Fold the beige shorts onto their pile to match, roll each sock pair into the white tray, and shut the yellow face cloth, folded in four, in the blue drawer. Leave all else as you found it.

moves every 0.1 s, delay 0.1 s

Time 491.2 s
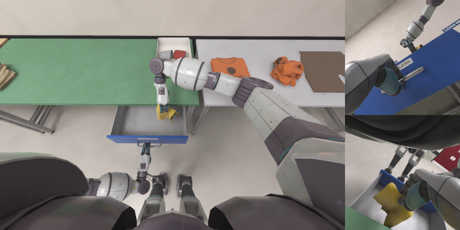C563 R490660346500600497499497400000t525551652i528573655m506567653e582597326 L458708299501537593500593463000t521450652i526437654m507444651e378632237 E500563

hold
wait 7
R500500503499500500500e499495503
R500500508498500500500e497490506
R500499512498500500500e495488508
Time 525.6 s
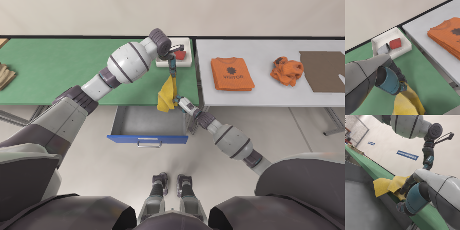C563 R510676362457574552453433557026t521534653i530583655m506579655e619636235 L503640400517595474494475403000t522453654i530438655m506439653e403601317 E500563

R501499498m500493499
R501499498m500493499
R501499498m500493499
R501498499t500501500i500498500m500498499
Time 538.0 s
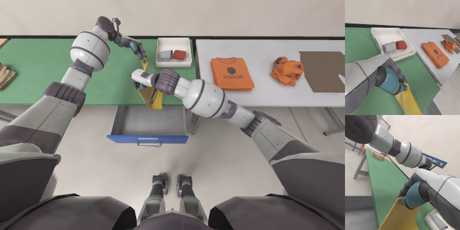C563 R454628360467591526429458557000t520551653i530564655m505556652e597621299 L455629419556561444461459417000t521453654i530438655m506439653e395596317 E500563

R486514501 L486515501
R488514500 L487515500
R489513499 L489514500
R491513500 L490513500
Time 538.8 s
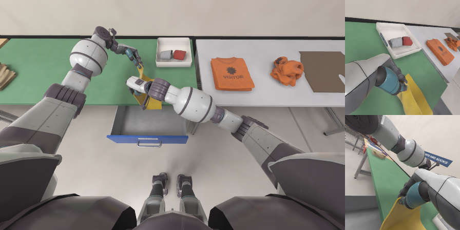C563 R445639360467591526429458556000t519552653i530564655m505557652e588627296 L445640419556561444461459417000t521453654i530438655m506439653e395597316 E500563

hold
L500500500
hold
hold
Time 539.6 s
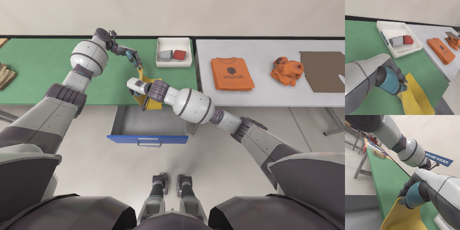C563 R445641360466590527429457556000t519552653i530564655m505557652e588628295 L445642419555561443461458418000t521453654i530438655m506439653e396597316 E500563

R513504499503500503500 L511502500498501504500
R513504499503500503500 L512502500498502505500
R513504499503500503500 L512503500498502506500
R515506499502500504500 L514504500498502506500
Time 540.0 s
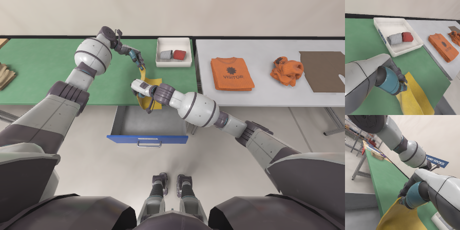C563 R450643360463588530431452555000t519552653i530563655m505557652e593629291 L449643419549563440463454420000t521453654i530438655m506439653e398596318 E500563

R515506499502500504500e518501486 L514505500498502506500e508493508
R517507499503500504500e518501485 L515505500498502507500
R516507499504500504500e517502483 L515505501498501507500
R517511498503500504500 L516508500498501507500
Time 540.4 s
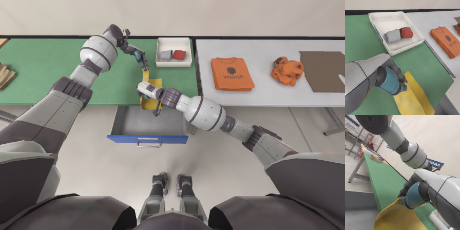C563 R456645360458584534434446552000t519552653i530563655m505557652e600630285 L455645419542566437465448422000t521453654i530438655m506439653e401594321 E500563

R516509500503500505500 L517508500498501507500
R517510499503500505500 L516509500499501508500
R517512499504500505500 L516511500498501508500
R517513499504500504500 L516510500498501508500
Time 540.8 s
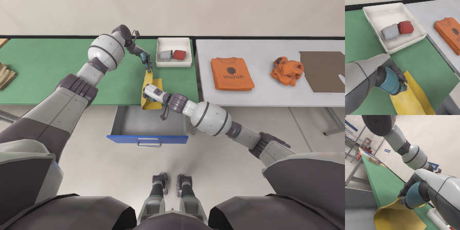C563 R463649359453580537438440550000t519552653i530563655m505556652e606631277 L461650419534568435470442424000t521453654i530438655m506439653e406593324 E500563

R516513499503500504500 L516510500498502508500
R515512499503500504500 L514511500498501508500
R515513499503501505500 L514512500498501507500
R514513499503501504500 L512511500498501507500
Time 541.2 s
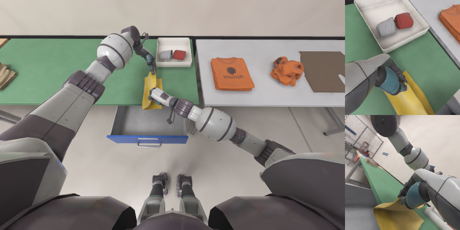C563 R469654359448575541441434547000t519552653i530563655m505556652e611632268 L467654419526569432476437427000t521453654i530438655m506439653e413592327 E500563

R513513498503501504500 L513511500498501507500
R512512499503501504500 L511511501498501507500
R512514498503502503500 L511512500498501507500
R511514499503502503500 L510511500498501507500
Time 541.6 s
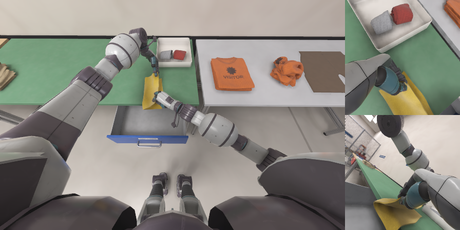C563 R475659359445570545446429545000t519552653i530563655m505556652e612635259 L472659419518569430481432429000t521453654i530438655m506439653e421590331 E500563

R510514499503501503500 L510510500498501506500
R509515500502501502500 L507510500499500506500
R509515500 L506511500500500505500
R508515500 L505510500500500504500
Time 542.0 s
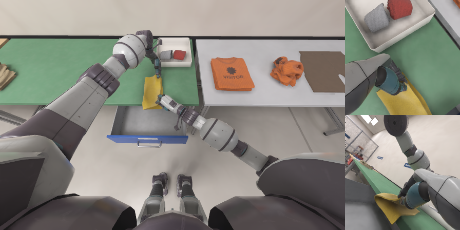C563 R479665358444567548449426543000t519552653i530563655m505556652e611638252 L475663419512568428487429431000t521453654i530438655m506439653e428589333 E500563

R507513500 L505507500500500504500
R504509500 L503505500
L501502500
hold
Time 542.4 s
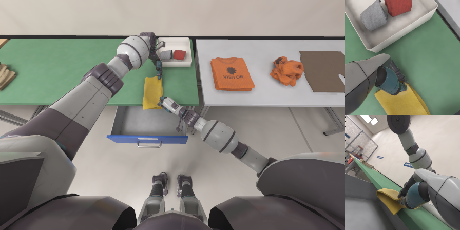C563 R481669358444567548449426543000t519552653i530563655m505556652e612638250 L476666419509569428490429431000t521453654i530438655m506439653e432589334 E500563

hold
R501500500 L502501500
R503501500 L504501500
R505502500 L505501501
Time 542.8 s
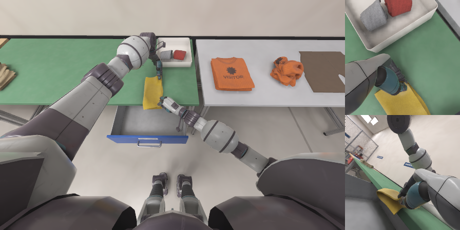C563 R482669358444567548449426543000t519552653i530563655m505556652e612638250 L477666419509569428489429431000t521453654i530438655m506439653e433589334 E500563

R506502499 L505500501
R505501499 L505500501
R504501500t506532485 L504500500i498523489
R502500501t505523490i499485493m501499499 Lt503473489i499515493m501503498
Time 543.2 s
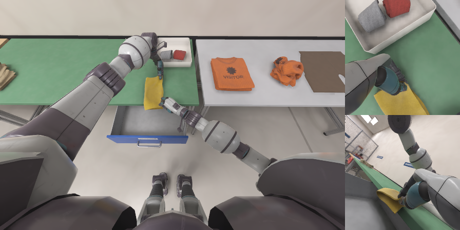C563 R484670358444567548449426544000t519552653i530563655m505556652e613637249 L479666419509569428489429431000t521453654i530438655m506439653e434588334 E500563

R500499501t503504497i500501499m500509501 L500499499t501491495i499499498m500494500
R499498501t502491500i499510499m500517503 L499498498t500504499i499489500m500487501
R498498501t502498501i499501500m500507503 L499498498t500498500i499497500m500496502
R498498501t502496502i499501499m500504502 L500499498t501502501i499497500m500496502
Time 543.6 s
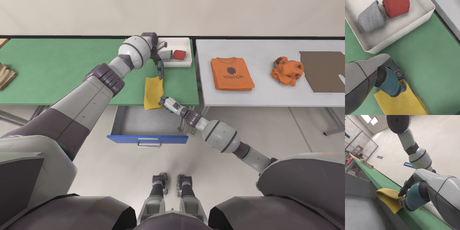C563 R484670358444567548449426543000t520548652i530570655m505568654e614637249 L479666418509569428489429431003t521453652i530431655m506430654e434589334 E500563

R498498501t501495501i499502499m500503500 L501498498t500503501i500497500m500498501
R499498501t501491500i499508499m500509500 L500498498t500507500i500493500m500493500
R499498501t501497500i500502500m500503500 L499498498t500501500i500499500m500500499
R499498501t500499500i500502500m500502500 L499498497t500502500i500498500m500498500
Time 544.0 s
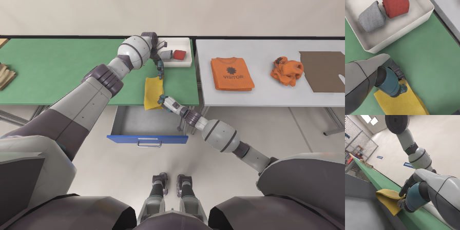C563 R483669359444567548449426543012t522541654i529574654m506574654e613637250 L479665418509569428489429431011t521457653i530426655m506426655e432589333 E500563

R499498501t500499500i500502500m500502500
R499498501t499495500i500506500m500506500 L500498498t500505500i500495500m500495500
Rt500499499i500501500m500501500 L500498500t500501500i500499500m500499500
R504499496t500497499i500502500m500503500 L500495507t500503500i500497500m500497500
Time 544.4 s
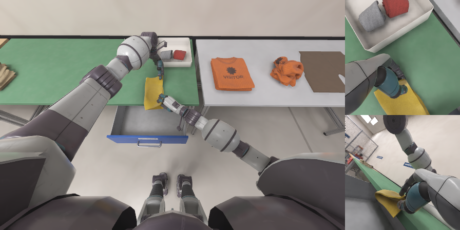C563 R483668359444567548449426543018t521539654i529577654m506577654e613637251 L479664417509569428489429431016t521460653i530424655m506424655e430590333 E500563

R510500491t500498500m500501500 L500491515501500500500t500501500i500499500m500499500
R515501488t500494500i500505500m500505500 L501488515503500501500t500505500i500496500m500496500
R517500486t500492500i500508500m500508500 L501488509505500502500t500507500i500493500m500493500
R517495483t500490500i500510500m500510500 L500488502507500503500t500510500i500491500m500491500e479502496
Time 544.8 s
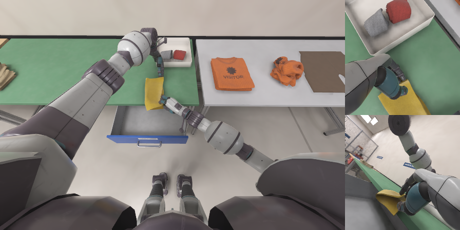C563 R487668356444567548449426544025t521535653i529580654m505580654e616636247 L479661422509571430490430429022t521463653i530421655m506421655e434586335 E500563

R517490482t500499500i500501500m500501500 L499487499509499503500t500511500i500490500m500490500
R517486485t500499500i500501500m500501500 L500486499510499503500t500510500i500491500m500491500
R519487488t500497500i500503500m500503500 L500488498510499504500
R521488494499500499500t500492500i500508500m500508500 L502487499510499504500i500497500
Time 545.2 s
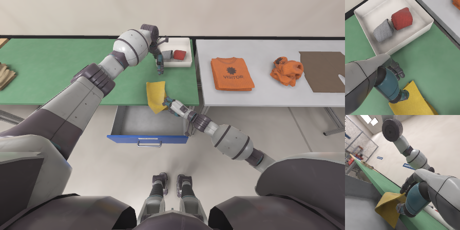C563 R495664349444567548449426544035t521530653i529586654m505585654e624632241 L479656422506580440494440420046t521475653i530409655m506409655e424588333 E500563

R522490498498500497500 L501489499510499503500
R523491500497500497500 L500491499509500503500
R523492499497500497500 L500493498508500503500
R524492500497500497500 L501494498507499502500
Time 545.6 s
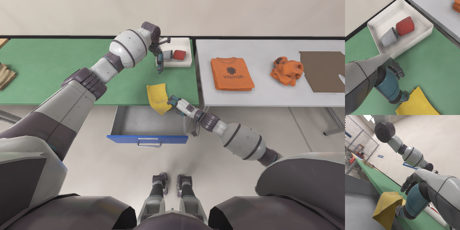C563 R504660348446570546447429546049t521523653i530593654m505593654e633625240 L479652422501588452497452412050t521477653i530407655m506407655e415590329 E500563

R524492499497500496500 L501495498506499502500i500499500m500499500
R525492500497500496500 L499492496506500501500t500504500i500496500m500496500
R525493500497500496500 L498487494507500500500t500505500i500495500m500495500
R524493500497500497500 L497483491508500500500
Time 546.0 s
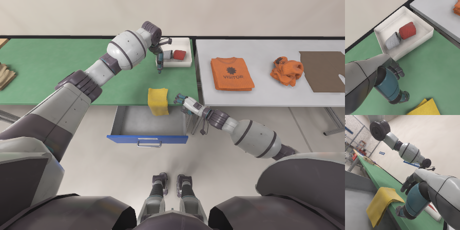C563 R514656347450575543443434549050t521523653i530593654m505593654e642615242 L479649421500592461499461408054t521479654i530405655m506404655e410591327 E500563

R524493499497500497500 L497481489509500500500e475499490
R524492500497500496500 L497480487510500500500
R524492500497500496500 L496481486510500500500
R523491501497500497500 L496483484511500499500
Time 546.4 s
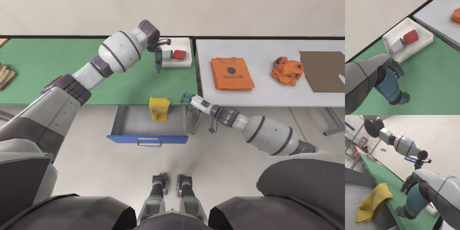C563 R525653347454579540440439552050t521523653i530593654m505593654e652603243 L477641417499597474499474403060t521482653i530402655m506402655e400591322 E500563

R522491500496500497500 L495486482512500499500
R520490502497500497500 L495492479512500500500t501504500i500496500m500496500
R520490503497501496500 L495496477512500500500t501505500i500495500m500495500
R519490504497501497500 L494501474512500500500
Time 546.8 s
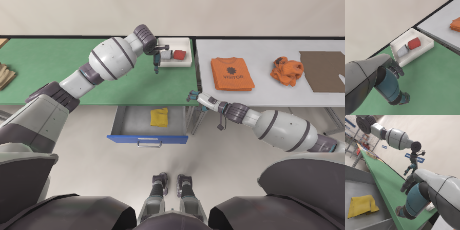C563 R534650347458583537437444554050t521523653i530593654m505593654e659590246 L476636410500600492499492400064t521484654i530400655m506400655e389593315 E500563

R518489505497501497500 L494502471513500500500e473507472
R516489506498501497500 L493502468513500500500t500501500i500499500
R516490506498501497500 L493502466513500500500
R515491505 L492505464513500500500
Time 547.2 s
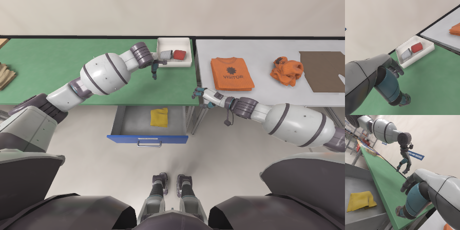C563 R541646349462586534436449558050t521523653i530593654m505593654e663580249 L473636399500599512499512401069t522487653i530397655m506397655e378596304 E500563

R513491506498500498500 L492505463514500500500
R511492505498500498500 L493505462514500500500e477508465
R509493505498501498500 L493506462514500500500
R506496502 L494506464514500500500
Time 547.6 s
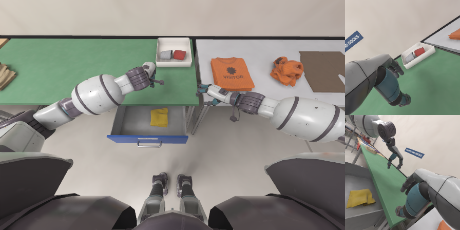C563 R547642351465588532435452559050t521523653i529593654m505593654e666570251 L470637384500595532500532405070t522487653i530397655m506397655e368600289 E500563

L495506464513500500500t500502500i500498500m500498500
L495508466512500500500t500505500i500495500m500495500e487507468
L496510468512500500500e489506469
L496513471512500500500e492508470
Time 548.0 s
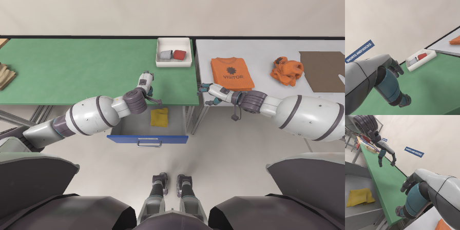C563 R548641352465588532435453560050t521523653i529593654m505593654e667568252 L468639371501587549500549413076t521490654i530394655m506394655e361604275 E500563

L496517472511500500500e494510470
L496520473511500501500e496511472
L497521474511500501500e498510474
L498523476510500500500
